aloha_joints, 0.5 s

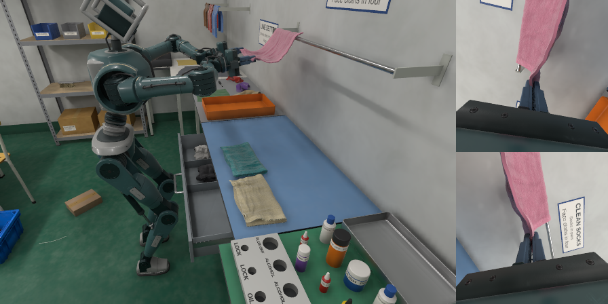R joints 98 22 -96 106 -2 -83 6, 606 -33 1217, 99 1 13, -13 -1 99, 4. L joints 104 46 -102 117 -3 -71 10, 602 167 1220, 99 1 14, 14 0 -99, 3. Torso joints 395. Base. Camera 242 -1219 1472, 18 84 -52, 98 -21 0
[1.816, 0.802, -1.789, 2.042, -0.055, -1.243, 0.169, 0.03, 1.719, 0.391, -1.676, 1.844, -0.027, -1.445, 0.107, 0.04, 0.395, 0.000, 0.000, 0.000]

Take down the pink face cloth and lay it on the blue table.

[2.017, 0.892, -1.692, 2.296, 0.559, -1.392, -0.019, 0.03, 1.804, 0.415, -1.475, 2.079, 0.483, -1.688, -0.030, 0.04, 0.396, 0.000, 0.000, 0.000]
